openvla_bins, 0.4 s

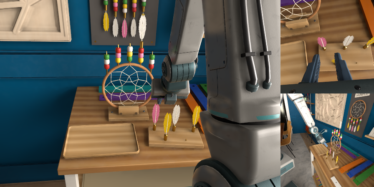R 85 24 785, -6 40 91, 100 3 5, 27. Base. Camera 590, 5 -88 -48

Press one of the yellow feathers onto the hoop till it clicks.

135 197 144 128 134 131 62 128 128 128
